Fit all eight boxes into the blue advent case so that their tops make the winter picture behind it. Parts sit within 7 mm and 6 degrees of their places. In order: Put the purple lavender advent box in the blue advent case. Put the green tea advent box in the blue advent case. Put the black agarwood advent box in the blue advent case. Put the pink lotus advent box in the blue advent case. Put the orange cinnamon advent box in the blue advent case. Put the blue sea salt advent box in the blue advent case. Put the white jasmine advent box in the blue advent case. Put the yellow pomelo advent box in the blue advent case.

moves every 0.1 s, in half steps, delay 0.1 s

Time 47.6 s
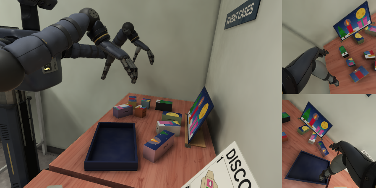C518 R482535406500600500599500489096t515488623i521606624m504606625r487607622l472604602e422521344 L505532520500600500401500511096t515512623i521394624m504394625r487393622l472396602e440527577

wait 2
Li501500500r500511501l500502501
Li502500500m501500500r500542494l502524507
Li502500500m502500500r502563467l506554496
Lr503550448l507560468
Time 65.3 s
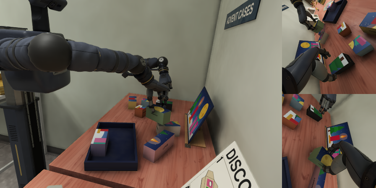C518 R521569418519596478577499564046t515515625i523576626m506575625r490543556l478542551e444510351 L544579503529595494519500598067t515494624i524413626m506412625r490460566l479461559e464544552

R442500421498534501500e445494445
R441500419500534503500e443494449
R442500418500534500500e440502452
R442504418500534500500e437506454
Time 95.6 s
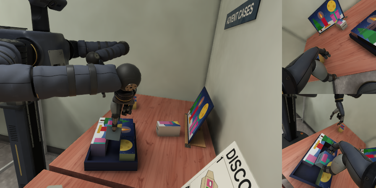C518 R482571385488599499493500600046t515515624i524575625m507575625r490542556l478542551e420525333 L465576473500600499400500501067t515494625i523413625m506412625r490460566l479461560e470514547

hold
R498512501500500497500
R500524503
R501518502500502497500
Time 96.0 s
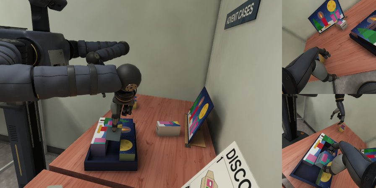C518 R482573385489599499493500600046t515515624i524575625m507575625r490542556l478542551e420526333 L465576473500600499400500501067t515494625i523413625m506412625r490460566l479461560e470514547

R504508502
R500502500500500494500
R494504500501498489500
R490508501501500486500
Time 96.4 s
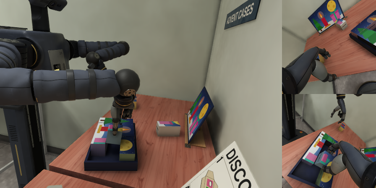C518 R482575385493600500493500600046t515515624i524575625m507575625r490542556l478542551e418527332 L465576473500600499400500501067t515494625i523413625m506412625r490460566l479461560e470514547

R490512501501500486500
R492520499501500489500
R496526498
R500528500
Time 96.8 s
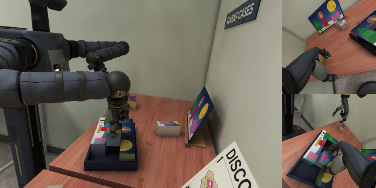C518 R481579385502600500493500600046t515515624i524575625m507575625r490542556l478542551e413528330 L464576473500600499400500501067t515494625i523413625m506412625r490460566l479461560e470514547

R504528502
R504526502
R501526502
R500522500
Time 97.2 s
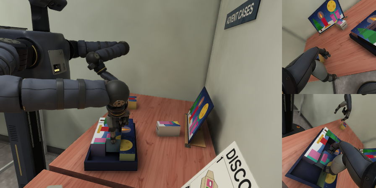C518 R481585385502600500493500600046t516515624i524575625m507575625r490542556l478542551e414530330 L464576473500600499400500501067t515494625i523413625m506412625r490460566l479461560e470514547

R502516499
R500510500
R500506500
hold
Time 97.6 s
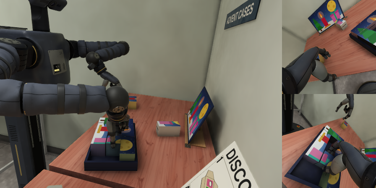C518 R481588385502600500493500600046t516515624i524575625m507575625r490542556l478542551e414531330 L464576473500600499400500501067t515494625i523413625m506412625r490460566l479461560e470514547

hold
hold
Rt500506500i500497500m499497499 L522498513
R500498500t501500500i500499500m500499500 L546496526500498500500
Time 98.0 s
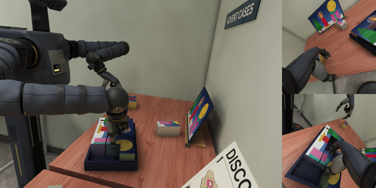C518 R481588385502600501493500600046t516514624i524575625m507575625r490542556l478542551e414531330 L466575474500600499400500501067t515494625i523413625m506412625r490460566l479461560e469514549

R500494500t500498500i500501500m500501500 L567496540e468488570
R500490500t500498500i500503500m500503500 L580496553
R498472501t500497500i500504500m500504500 L583500563502498499500
R501452504t500493500i500509500m500509500r500499502l500499501 L576508569
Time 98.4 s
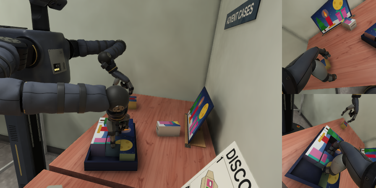C518 R481585385502600500493500600052t516511624i524578625m507578626r490542556l478542551e414529330 L483575485500600499400500499067t515494625i523413625m506412625r490460566l479461560e461513565

R515456511500500497500i500509500m500510500r500497503l501497503 L560514572500498500500
R531472524500500494500t499496500i500507500r500499506l501498505 L541522573500498500500
R547486536500500494500r500499504 L523526567e452510549
R563494546501498492500r500500503l500500502e557500530 L513526558502498499500e459506538
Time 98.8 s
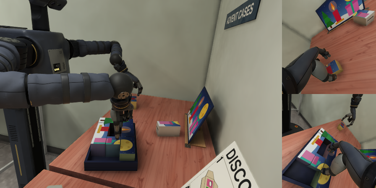C518 R488578390505600501493500600067t515505624i524587626m507588625r490540561l479539556e420529333 L492579500499600500400499498067t515494625i523413625m506412625r490460566l479461560e449516578

R574498552501498489500r500500502l500500502e563498536 L507518542
R579498558501500489500t500501500r500500502 L501512528
R579500561501500489500r500500502l500500502 L499508514
R581502560500498487500r500500502
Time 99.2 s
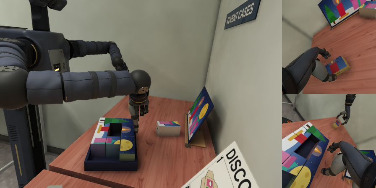C518 R505578403513599501493500600067t515506624i524588626m507588625r490540564l478539558e434529343 L493583507500600500400500498067t515494625i523413625m506412625r490460566l479461560e444517583

R582504559501498486500r500500502l501500502
R581506560501500486500
R579508561500500487500r500500501e556504568
R579512558500498487500e553502573
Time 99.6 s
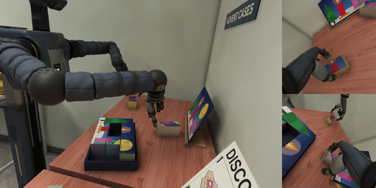C518 R523579416522598502492500600067t515506624i524588626m507588625r490540566l479539560e448531357 L493583507500600500400500497067t515494625i523413625m506412625r490460566l479461560e444517582

R571514552501498489500e546502571
R559514544502500490500
R543510532501500492500
R528508521500500494500
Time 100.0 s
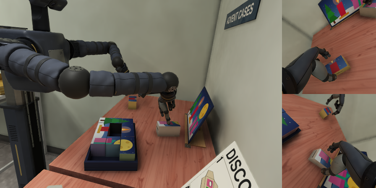C518 R537582427528596503491500600067t515506624i524588626m507588625r490540566l479539560e456532372 L493583507500600500400500497067t515494625i523413625m506412625r490460566l479461560e444517582

R515502508
R504500502
hold
hold
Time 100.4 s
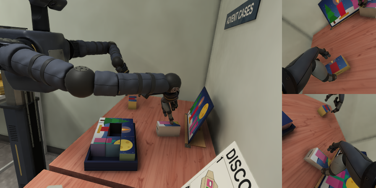C518 R539582428529596503491500600067t515506624i524588626m507588625r490540566l479539560e457532374 L493583507500600500400500497067t515494625i523413625m506412625r490460566l479461560e444517582

hold
hold
R500514500t500505500i500496500m500495500
R500526500
R500532500i500496500m500495500
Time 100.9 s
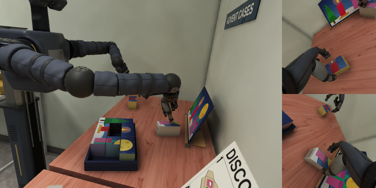C518 R539584428529596503491500600062t515508625i524585626m507586626r490540566l479539560e457534375 L493583507500600500400500497067t515494625i523413625m506412625r490460566l479461560e444517582

R500528500t500504500i500495500m500495500
R498520501t500504500i500495500m500495500
R498510501t500504500i500495500m500495500
Rt500504500i500495500m500495500
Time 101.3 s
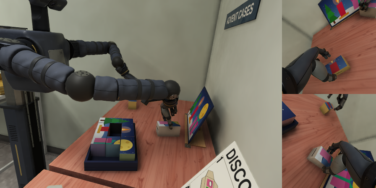C518 R539590428529596503491500600052t515513624i524580626m507579626r490540566l479539560e457536375 L493583507500600500400500497067t515494625i523413625m506412625r490460566l479461560e444517582

R500500500t500499500i500495500m500494500
Ri500495500m500499500
Rt500504499i500499499m500499499
Rt500511499i500498499m500498499r500501498l500500498
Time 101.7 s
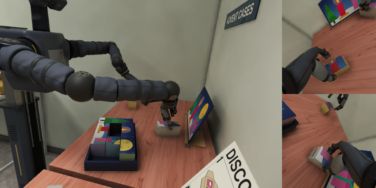C518 R539590428529596503491500600049t515512624i524575626m507576626r490540566l479539560e457536376 L493583507500600500400500497067t515494625i523413625m506412625r490460566l479461560e444517582

Rt501514498i499496499m500495498r500500497l500500497
Rt501512499r500500497
Ri499493500m499493499r500500497l501500497
R500490500r500500497
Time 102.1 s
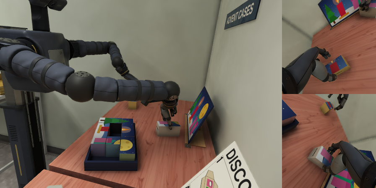C518 R539590428529596503491500600046t515516624i524577625m507576625r490540563l479539557e457536375 L493583507500600500400500497067t515494625i523413625m506412625r490460566l479461560e444517582

R497480497r500500497l501501498
R485464489t500512499i500494499r500500497l500500498
R472450479
R457438463r500501497l500500498e467468431
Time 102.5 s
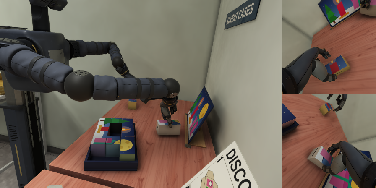C518 R537585426529596503491500600046t515515624i524575626m506575626r491540559l479539554e455534370 L493583507500600500400500497067t515494625i523413625m506412625r490460566l479461560e444517582

R445434452
R436444444500500500500
R431458441500502500500m500494498r499501499l500501499
R428478438
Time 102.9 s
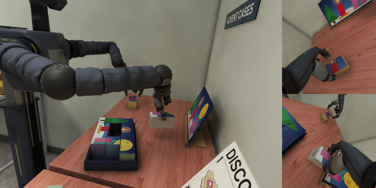C518 R524572415530595502491500600046t515515625i524575626m506575626r491541557l479540552e444528352 L493583507500600500400500497067t515494625i523413625m506412625r490460566l479461560e444517582

R428492438
R429498439r500502499l500501499e433494441
R429498439e429492445
R429498439e424492449
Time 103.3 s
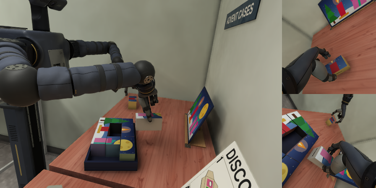C518 R509570401530595502492500600046t515515625i524575626m506575625r490543556l478541551e429527338 L493583507500600500400500497067t515494625i523413625m506412625r490460566l479461560e444517582

R429500439
R429502439
R429502439500502500500
R429502439
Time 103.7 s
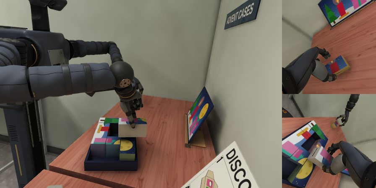C518 R493571388530595502492500600046t515515625i524575626m506575625r490543556l478541551e410526328 L493583507500600500400500497067t515494625i523413625m506412625r490460566l479461560e444517582

R432502440
R439502447500500503500
R448502455
R463502469
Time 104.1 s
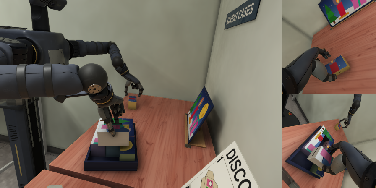C518 R479571375530595502493500600046t515515625i524575626m506575625r490543556l478541551e394524324 L493583507500600500400500497067t515494625i523413625m506412625r490460566l479461560e444517582

R477500480
R488500489
hold
hold
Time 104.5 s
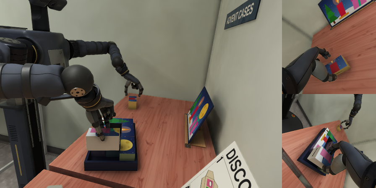C518 R474572371530595502493500600046t515515625i524575626m506575625r490543556l478541551e390523324 L493583507500600500400500497067t515494625i523413625m506412625r490460566l479461560e444517582

hold
R499504498 L500512500t500496500i500505500m500505500
R499510498 L500522500
R499518498 L498526501t500496500i500505500m500505500
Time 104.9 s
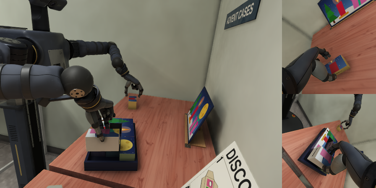C518 R474573371529596502493500600046t515515625i524575626m506575625r490543556l478541551e390523324 L493585507500600500400500497060t515491625i523416625m506416625r490460566l479461560e445518582

R500522500502500499500 L497526500t500496500i500505500m500505500
R501520502503500497500 L500518500t500496500i500505500m500505500
R504518505503500497500 L500510500t500496500i500505500m500505500
R504514505 Lt500496500i500505500m500505500
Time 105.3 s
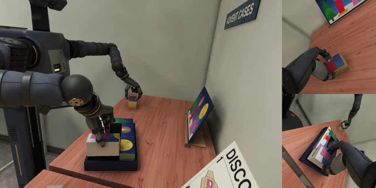C518 R475578371531595504493498600046t515515625i524575626m506575625r490543556l478541551e390524324 L493589507500600500400500497050t515487625i523422625m506422625r490460566l479461560e445520582

R503512503502500499500 Lt500496500i501500500m500501500
R498510501t499512498m500495499 Lt500499500i500501500
R498510501 Lt501494499i500502499m500502499r500500499l500500499
R501510502498500501500 Lt501490499i499505500m500505499r500500497l501500497
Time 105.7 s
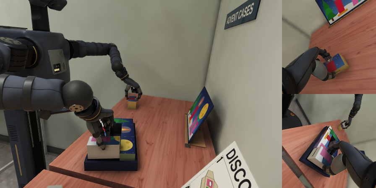C518 R475580372531595504493498600046t515515624i524575626m506575625r490543556l478541551e391525324 L493589507500600500400500497048t515486624i524423625m506423625r490460566l479461559e445520582

R501512502 Lt501488499i499505500m500506499
R501512502497500503500 Lr500500497l501499497
R503512503495500504500 L500498500t501488499i500507499m500506499r500500497l501500497
R503510503495500504500 L500488500r500500497l500500498
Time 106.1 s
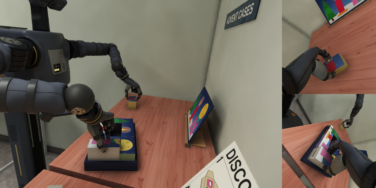C518 R475583372529596502493500600046t514515624i524575626m506576625r490543556l478541551e392525324 L493589507500600500400500497046t515485625i523424626m506424625r490460562l479461555e445520582

R501506502497500503500 L500474500r500500497l500500498
R500504500 L500448500
L500428500t500488498r500499497l500499498e491464505
Rt501512499i499495499e499494498 L500430500
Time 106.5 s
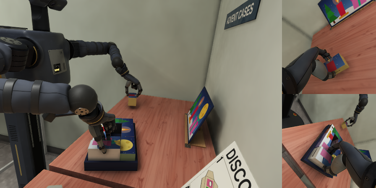C518 R475584372528596501493501600046t514515624i524575625m506576625r490543556l478541551e393526324 L493579507500600500400500497046t515485625i524424626m507424625r490460559l479460553e444515583

L500444500
L500468500r499499499l500499499
hold
hold
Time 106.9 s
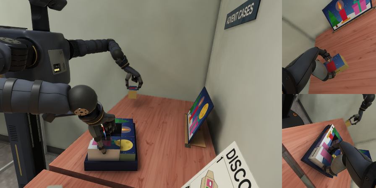C518 R475584372528596501493501600046t515515624i523575625m506576625r490543556l478541551e393525324 L493571507500600500400500497046t515485624i524424626m507424625r490459557l478459552e443512583

Lr500498499l500499499
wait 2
R500500500t501506500i500497500m500497500 L498492483
Rt500500499i501500500m500499500 L496486461
R500496500t500499500i500502500m500502500 L492488438499498498500
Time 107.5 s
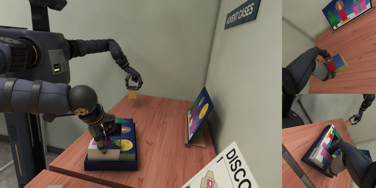C518 R475584372528596501493501600047t515514625i523575625m506576626r490543556l478541551e393525324 L493570505500600500400500497046t515485624i524424625m507424625r490457556l478458551e446511580

R499494498t500498500i500503500m500503500 L487494424497498497500
R499486498t500497500i499504500m500504500 L485498412497500497500
R500478494t500493500i500508500m500509500r500499502l500499501 L484496405497498497500e568490410
R501470470499498508500i500509500m500510500r500496504l501498505 L483496401499498496500e565490401
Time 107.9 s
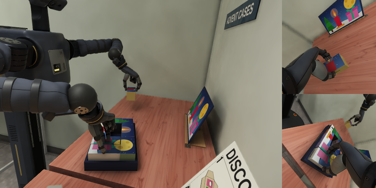C518 R475582372528596501493501600054t515511624i523579625m506579626r490543556l478541551e393524324 L490569487502600499400502496046t515485624i524424626m507424625r490457556l478458551e461510564

R502466438499498517500r500499505l500499504 L485496400499500496500t502488499i499506499e556492396
R502472414500496521500m500503499r500499503l500499503 L485498400497500497500e546498394
R501480404500496524500r500501504l500500503 L485498400497498497500e539500395
R502488419498496523500 L485498402497498497500e529500390
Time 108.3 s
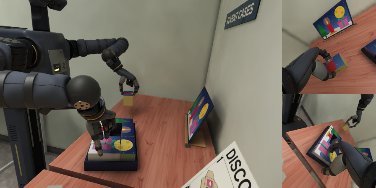C518 R475576357516599501491501600067t515506624i523587625m506588625r490541561l478539555e397524325 L487569465505600498400505495046t516485625i524424625m507424625r490457556l478458551e472509541

R501492443499496517500r500501503l500501503 L485498402498498494500e522502394
R499496469r500500502l501500502 L485498402e514506393
L485500402497500497500e505504395
Rr500499501 L482500402496500495500
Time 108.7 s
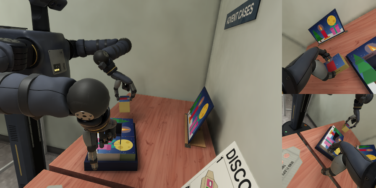C518 R475574346506600501489500599067t515505624i523587625m506588625r490541565l479540559e401524326 L484569443508600497400508494046t516485625i524424625m507424625r490457556l478458551e475509517

Rr500499501l500499501 L482502402496498495500
L485502402497498497500e489538404
L486502404499500496500
L487502414499500496500
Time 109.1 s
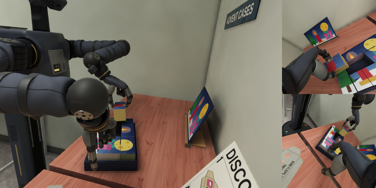C518 R475574346506600500489500599067t515505624i523587625m506588625r490540566l479539560e401524326 L481569421510599495401510493046t516485625i524424625m506424625r490457556l478458551e472515496

L488500428497498497500
L491500450497498497500t500488498
L494500468497500497500
L498500486
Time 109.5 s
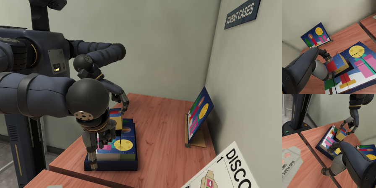C518 R475574346506600500489500599067t515505624i523587625m506588625r490540566l479539560e401524326 L479570406513599495401512491046t515485625i524424625m507424625r490457556l478458551e468517484

hold
hold
hold
L500512500500502500500e500516497
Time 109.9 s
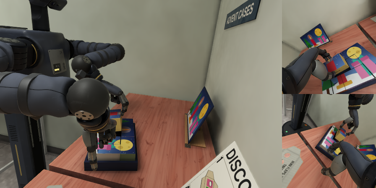C518 R475574346506600500489500599067t515505624i523587625m506588625r490540566l479539560e401524326 L479570405513599494401513492046t515485624i524424625m507424625r490457556l478458551e468517484

L498522501e500534500
L497516503e500528500
L497506505
L500502503504500505500
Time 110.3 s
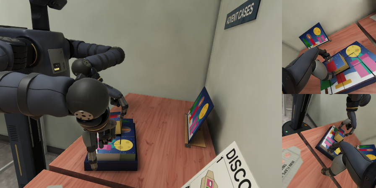C518 R475574346506600500489500599067t515505624i523587625m506588625r490540566l479539560e401524326 L478573405513599494401513493046t515485624i524424625m507424625r490457556l478458551e468522484

L504502499506500510500
L507508496507500515500
L509514495507500515500
L506522495506500510500
